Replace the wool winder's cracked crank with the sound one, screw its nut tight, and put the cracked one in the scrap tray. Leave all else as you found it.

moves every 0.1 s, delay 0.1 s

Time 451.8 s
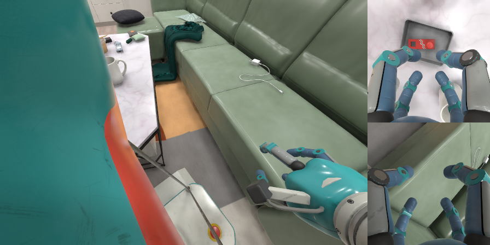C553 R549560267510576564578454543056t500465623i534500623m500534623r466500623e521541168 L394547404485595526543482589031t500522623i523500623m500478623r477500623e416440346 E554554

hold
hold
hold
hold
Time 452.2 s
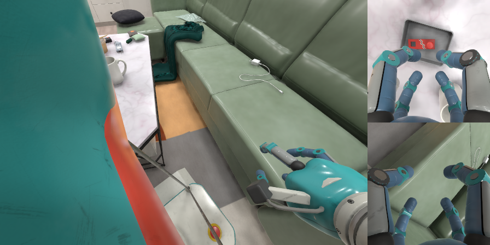C553 R549560267510576564578454543056t500465623i534500623m500534623r466500623e521541168 L394547404485595526543482589031t500522623i523500623m500478623r477500623e416440346 E554554

L500501500
hold
hold
hold
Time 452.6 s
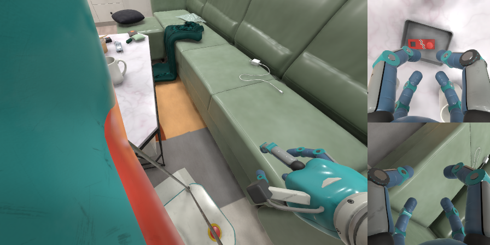C553 R549560267510576564578454543056t500465623i534500623m500534623r466500623e521541168 L394547404485595526543482589031t500522623i523500623m500478623r477500623e416440346 E554554

hold
hold
hold
hold
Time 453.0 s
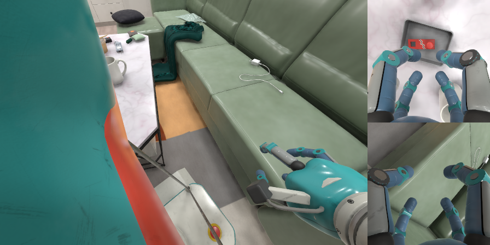C553 R549560267510576564578454543056t500465623i534500623m500534623r466500623e521541168 L394547404485595526543482589031t500522623i523500623m500478623r477500623e416440346 E554554

hold
hold
hold
hold
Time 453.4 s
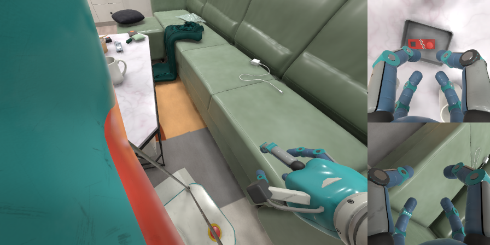C553 R549560267510576564578454543056t500465623i534500623m500534623r466500623e521541168 L394547404485595526543482589031t500522623i523500623m500478623r477500623e416440346 E554554

done
